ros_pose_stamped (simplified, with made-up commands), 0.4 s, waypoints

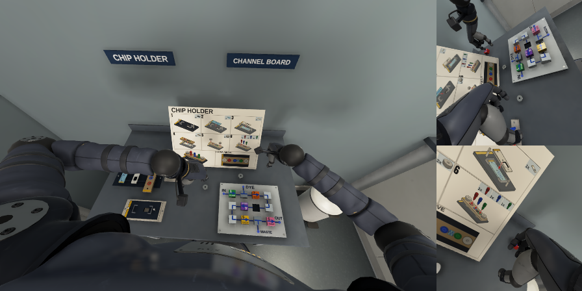R 520 -142 84, -4 2 -100, 100 3 -4, 29, tips 15 17 124, 15 77 125, 6 44 74, -10 41 66, -21 39 60. L 319 158 131, -5 29 -96, -57 78 27, 47, tips 15 -4 124, 15 -89 125, 6 -44 74, -10 -41 66, -22 -39 60. Base. Head 12 54. Camera 121 15 698, 57 12 -81, 21 -98 0
right_pose: {position: {x: 0.5195, y: -0.1421, z: 0.0842}, orientation: {x: -0.696, y: -0.718, z: 0.005, w: 0.021}}
right_gripper: {position: 0.0287}
right_thumb: {thumb_x: 0.0151, thumb_y: 0.0165, thumb_z: 0.1243}
right_index: {index_x: 0.0151, index_y: 0.0767, index_z: 0.1253}
right_middle: {middle_x: 0.0063, middle_y: 0.0437, middle_z: 0.0739}
right_ring: {ring_x: -0.0096, ring_y: 0.0405, ring_z: 0.0663}
right_little: {little_x: -0.0213, little_y: 0.0391, little_z: 0.0598}
left_pose: {position: {x: 0.3194, y: 0.1584, z: 0.1313}, orientation: {x: -0.301, y: 0.942, z: 0.149, w: 0.021}}
left_gripper: {position: 0.0474}
left_thumb: {thumb_x: 0.0152, thumb_y: -0.0039, thumb_z: 0.1241}
left_index: {index_x: 0.0148, index_y: -0.0890, index_z: 0.1252}
left_middle: {middle_x: 0.0061, middle_y: -0.0435, middle_z: 0.0740}
left_ring: {ring_x: -0.0101, ring_y: -0.0406, ring_z: 0.0661}
left_little: {little_x: -0.0216, little_y: -0.0393, little_z: 0.0597}
base: {forward: 0.0000, left: 0.0000, turn_left: 0.000}
head: {pan: 0.210, tilt: 0.951}

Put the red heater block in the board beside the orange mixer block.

right_pose: {position: {x: 0.6084, y: -0.1804, z: 0.0695}, orientation: {x: -0.706, y: -0.700, z: 0.081, w: -0.076}}
right_gripper: {position: 0.0284}
right_thumb: {thumb_x: 0.0152, thumb_y: 0.0164, thumb_z: 0.1243}
right_middle: {middle_x: 0.0063, middle_y: 0.0437, middle_z: 0.0740}
right_ring: {ring_x: -0.0097, ring_y: 0.0406, ring_z: 0.0659}
right_little: {little_x: -0.0211, little_y: 0.0391, little_z: 0.0596}
left_pose: {position: {x: 0.3193, y: 0.1583, z: 0.1312}, orientation: {x: -0.300, y: 0.942, z: 0.148, w: 0.020}}
left_gripper: {position: 0.0473}
left_thumb: {thumb_x: 0.0152, thumb_y: -0.0040, thumb_z: 0.1241}
left_index: {index_x: 0.0147, index_y: -0.0892, index_z: 0.1249}
left_middle: {middle_x: 0.0060, middle_y: -0.0435, middle_z: 0.0741}
left_ring: {ring_x: -0.0101, ring_y: -0.0407, ring_z: 0.0657}
left_little: {little_x: -0.0215, little_y: -0.0394, little_z: 0.0595}
head: {pan: 0.209, tilt: 0.949}
